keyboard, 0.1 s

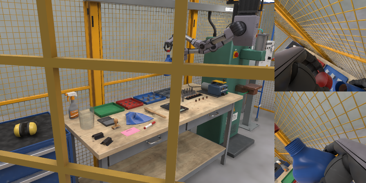R 342 387 2280, -50 36 -79, -84 0 54, 51, tips 16 13 124, 23 79 125, 5 79 125, -14 79 121, -34 77 109. L 328 243 2250, 0 100 0, 97 0 26, 30, tips 15 -23 124, 22 -69 125, 5 -68 125, -12 -43 56, -28 -40 51. Base. Camera 731, 0 30 95, 100 -1 0

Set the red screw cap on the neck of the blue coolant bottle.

R> a2 r2 s2 x15 L> r3 w3 x14
